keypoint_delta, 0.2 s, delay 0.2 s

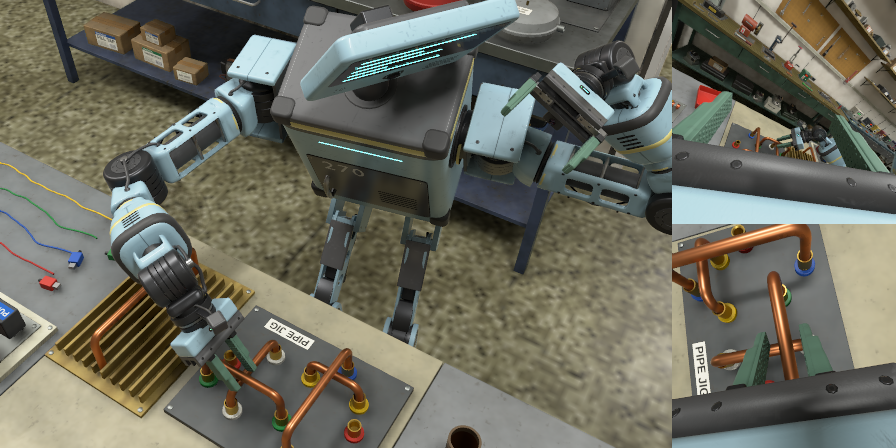R -151 979 624, 50 81 -31, -52 -1 -85, 34. L 300 601 784, -64 7 -76, -71 -42 56, 110. Base. Camera 1064, 1 71 71, 100 -1 0

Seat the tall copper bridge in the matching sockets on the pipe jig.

R495481509498500492493500496 L500500500
